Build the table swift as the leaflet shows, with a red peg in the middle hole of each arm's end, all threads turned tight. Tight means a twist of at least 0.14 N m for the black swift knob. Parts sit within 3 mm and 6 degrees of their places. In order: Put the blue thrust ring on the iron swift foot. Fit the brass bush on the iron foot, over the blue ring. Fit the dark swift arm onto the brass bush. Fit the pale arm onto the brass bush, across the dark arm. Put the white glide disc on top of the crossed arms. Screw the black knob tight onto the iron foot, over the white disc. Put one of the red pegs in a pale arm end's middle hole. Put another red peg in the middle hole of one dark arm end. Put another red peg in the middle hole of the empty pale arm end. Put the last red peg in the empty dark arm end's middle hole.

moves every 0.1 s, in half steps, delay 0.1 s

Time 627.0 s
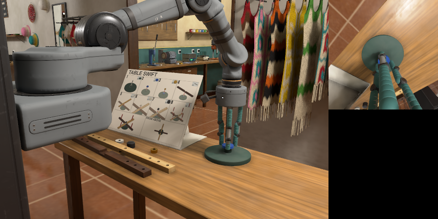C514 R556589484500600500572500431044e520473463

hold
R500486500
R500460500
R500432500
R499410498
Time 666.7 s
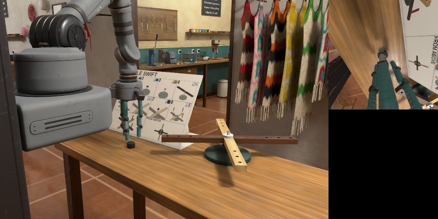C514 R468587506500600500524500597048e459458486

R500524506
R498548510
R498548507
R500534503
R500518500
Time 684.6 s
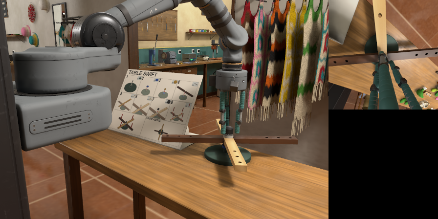C514 R556575483500600500561500579039e515464461

R500500500501438502500
R498500501500478500500
R500500500500496500500
hold
hold
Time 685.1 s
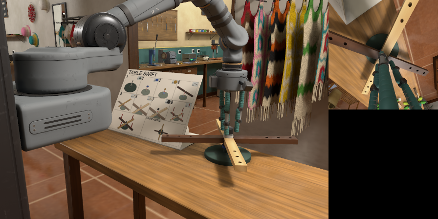C514 R556575483500600500545500590039e516464461

R500500500500504500461
R500500500500516500500
R500500500500552500500
R500500500500588500500
R500500500500606500500
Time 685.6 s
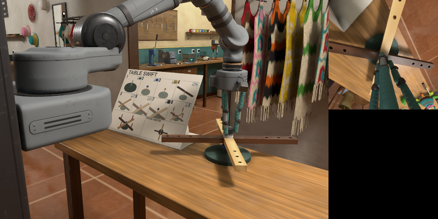C514 R556575483500600500574500567031e515465461

R500500500498608501500
R500500500498610501500
R500500500500610500500
R500500500500608500500e488512502
R500500500500610500500
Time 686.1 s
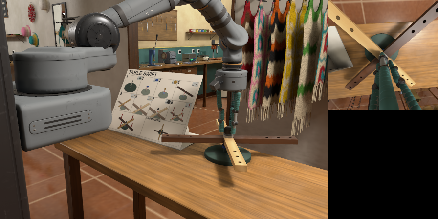C514 R555575483500600500596500471030e512467462

R500500500500608500500
R501500502500608500500
R501500502500610500500
R501500502500610500500
R501500502500608500500
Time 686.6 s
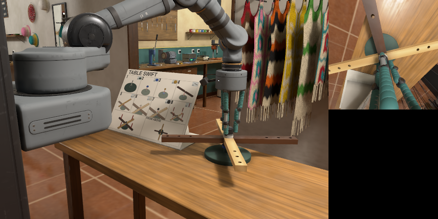C514 R555575483500600500525500403030e511469462

R501500502500608500500e490514501
R501500502500610500500
R501500502500610500500
R503500500500608500500
R502500499500608500500
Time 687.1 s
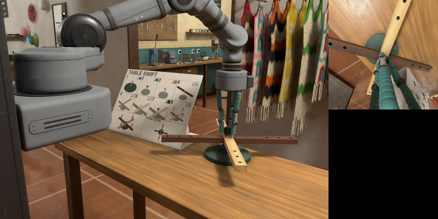C514 R555576483500600500423500436030e509473462

R500500500500610500500
R500500500500610500500e492514499
R500500500500608500500
R500500500500608500500
R500500500500610500500
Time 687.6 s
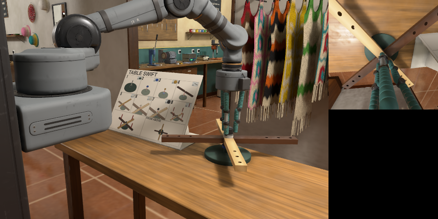C514 R555576483500600500403500523030e507476462

R500500500500610500500
R500500500500608500500e492516499
R500500500500600500500
R500500500500564500500
R500500500500522500500
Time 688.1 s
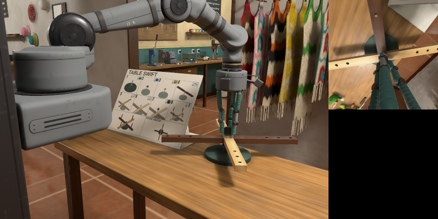C514 R556576483500600500456500590030e505479462

R500500500500504500500
hold
R500500500500500500510
R500500500500496500509
R500500500500486500500
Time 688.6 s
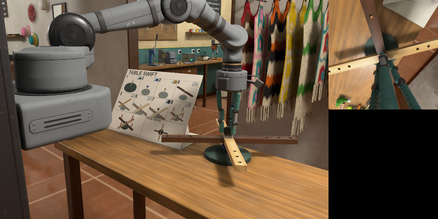C514 R556576483500600500456500590039e505479462

R500500500500448500500
R500500500500412500500
R502500499500396500500
R500500500500392500500
R500500500500390500500e506490500
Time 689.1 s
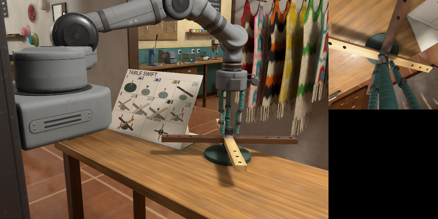C514 R556576483500600500406500535039e507476462

R498500501501390502500
R500498500501392502500
R502500499500392500500
R502500499502392499500
R500500500502392499500e502494499
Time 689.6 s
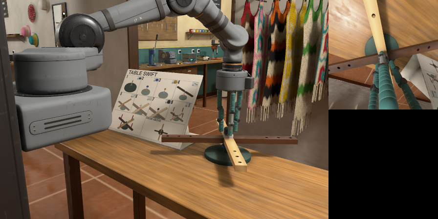C514 R556576483500600500422500438039e509473462

R498500501500392500500
R498500501500392500500
R500500500500390500500
R502500499500392500500
R500500500500392500500
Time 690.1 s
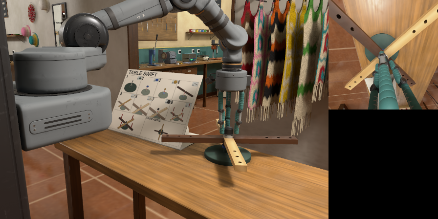C514 R556576483501600500513500401039e510470462

R500500500500390500500
R500500500500392500500
R500500500501392502500
R500500500500390500500
R500500500500392500500e504494499
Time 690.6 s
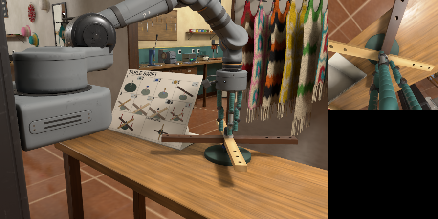C514 R556576483500600500592500460039e513467462

R500500500500392500500
R500500500500392500500
R500500500500390500500
R500500497500392500500
R500498500500392500500
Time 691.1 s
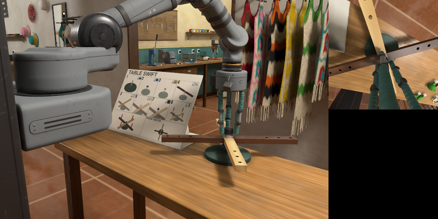C514 R556576483500600500582500558039e515465461

R500500500500400500500
R500500500500436500500
hold
hold
hold
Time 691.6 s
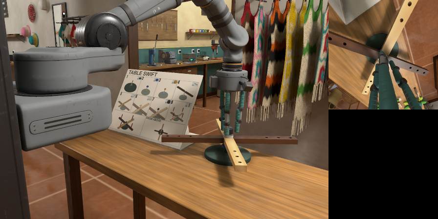C514 R556576483500600500545500589039e516464461

R500500500500504500461
R500500500500514500500
R500500500500550500500e490510503
R500500500500588500500
R500500500500606500500
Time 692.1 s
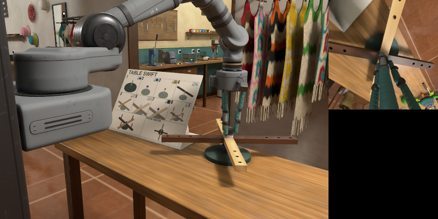C514 R556576483500600500574500567030e514465461

R500500500500610500500
R500500500500608500500
R500500500500608500500
R500500500500608500500
R500500500500608500500
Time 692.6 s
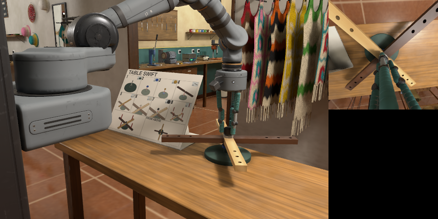C514 R555576483500600500592500462030e512467462

R500500500501610502500
R500500500501608502500e489516499
R500500500500608500500
R500500500500610500500
R500500500501608502500
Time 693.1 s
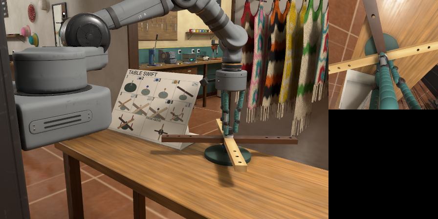C514 R555576483500600500515500401030e510470462

R500500500500608500500
R500500500500608500500
R500500500501610502500
R500500500500610500500
R500500500500608500500
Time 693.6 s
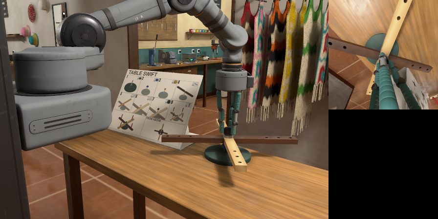C514 R555576483500600500431500428030e508473462

R500500500501608502500
R500500500500608500500e493520501
R500500500500608500500
R500500500500608500500
R500500500500608500500
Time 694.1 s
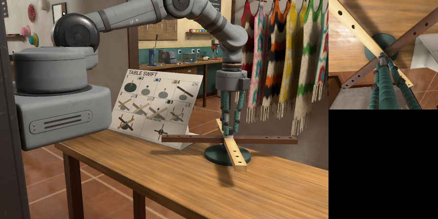C514 R555576483500600500402500521030e507476462

R500500500500610500500
R500500500500608500500
R500500500500602500500
R500500500500564500500
hold
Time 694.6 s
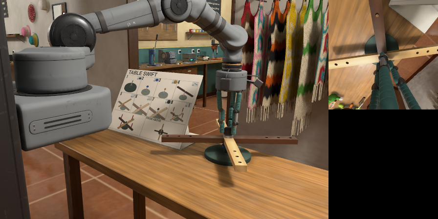C514 R556576483500600500455500589030e505479462

hold
hold
R500500500500496500510
R500500500500486500509
R500500500501448502500
R500500500501412502500
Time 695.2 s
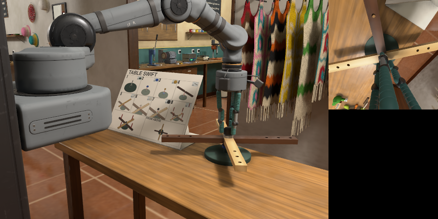C514 R555576483500600500440500580039e506478462

R501500502500396500500e504492502
R500500500502390499500
R498500501502390499500
R500500500500392500500
R502500499500392500500
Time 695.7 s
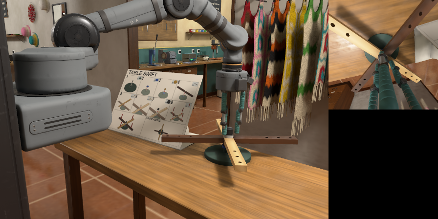C514 R555576484500600500400500493039e507475462

R502500499500392500500
R500498500500390500500
R498498501500390500500e504494502
R500500500500392500500
R500500500500392500500
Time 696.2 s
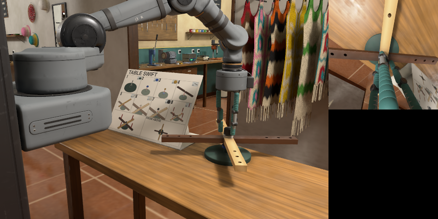C514 R556576483500600499446500416039e509472462

R500500500501392502500
R500500500501392502500
R500500497500392500500
R500500500500390500500
R500500500500392500500
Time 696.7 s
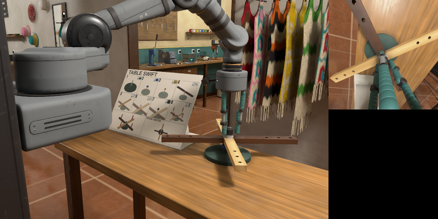C514 R556576483500600500553500415039e511469462

R500500500500392500500e506496500
R500500500501392502500
R498500501501398502500
R502500499500436500500
hold
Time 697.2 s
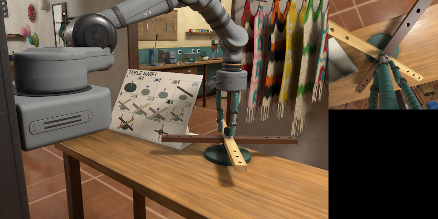C514 R556576483500600500599500487039e513467462

hold
hold
hold
R500500500500504500461
R500500500500514500500
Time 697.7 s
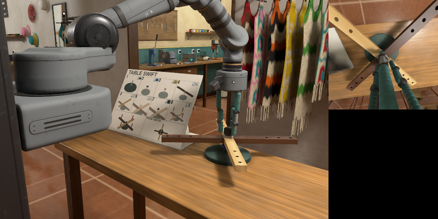C514 R556576483500600500599500488039e513467462

R498500501500550500500
R500500500500588500500
R500500500500604500500
R500500500500608500500
R500500500500608500500e490514501
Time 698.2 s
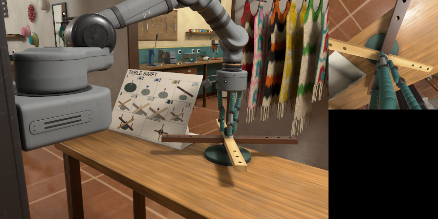C514 R555576483500600500563500422030e512468462

R501500502500606500500
R500500500500606500500
R501500502500606500500
R500500500500608500500
R500500500500608500500
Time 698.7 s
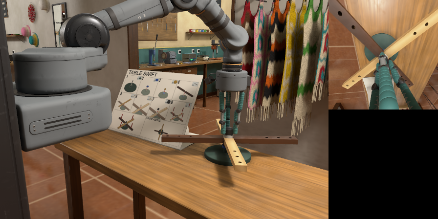C514 R555576483500600500468500405030e510471462

R500500500500608500500e490518501
R500500500500608500500
R500500500500608500500
R500500500498608501500
R500500500498606501500
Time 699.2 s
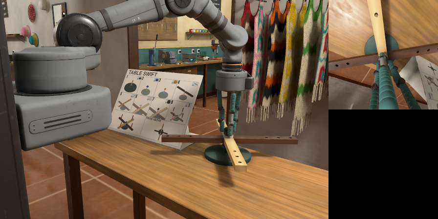C514 R555576483500600500405500467030e507475462

R500500500498608501500
R500500500498608501500
R500500500498606501500
R500500500498608501500
R500500500500602503500
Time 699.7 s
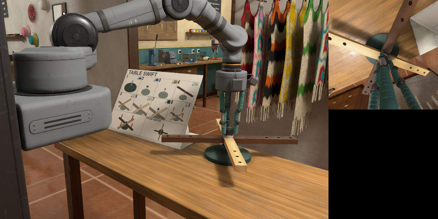C514 R555576483501600500422500562030e506478462

R500500500501566502500e495514497
R500500500500528500500
hold
hold
R498500488
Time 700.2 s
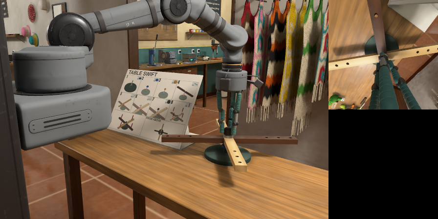C514 R555576483500600500450500586030e505480462

R495500478
R492500465
R488500452
R485502445
R486500446
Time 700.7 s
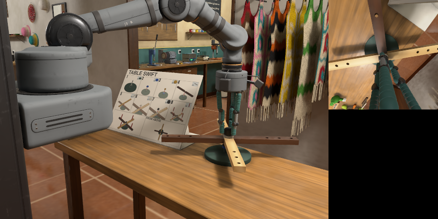C514 R554576479501600501451500587030e503477458

R491500455
R492500460
R491500455
R490500451
R490500451
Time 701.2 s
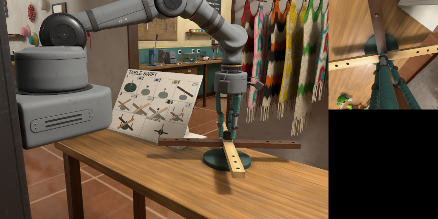C514 R552576470501600501451500587030e501475454

R493500454
R491500455
R490500454
R491500452
R491500452
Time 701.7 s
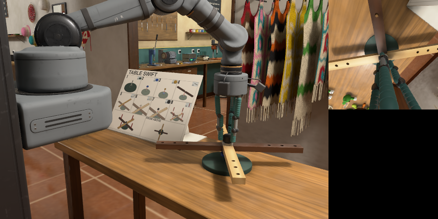C514 R550576463501600501451500587030e500472449

R493500454
R491500455
R490500454
R491500455
R495500473
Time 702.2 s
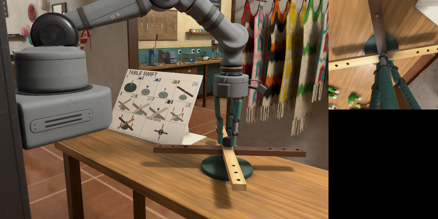C514 R549576456501600501451500587030e499471445

R499500493
hold
hold
R500500497498500501510
R500500497498500501508
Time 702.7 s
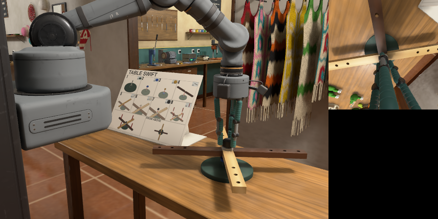C514 R548576454500600500451500587030e499471445

hold
hold
R500496500
R500472500
R494448502500498500500
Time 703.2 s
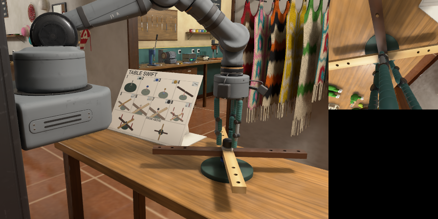C514 R548575454500600500451500587038e499469445

R469438516500492500500
R439446530500486500500
R417466544500482500500
R405486552498478501500e425474519
R402496551498476501500e427482519
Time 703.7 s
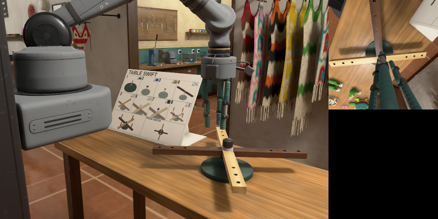C514 R535562462501600500442500581038e483458448

R404498550500476503500
R405496552500478503500
R404498550498478501500
R402498551500476500500
R402496551501476502500
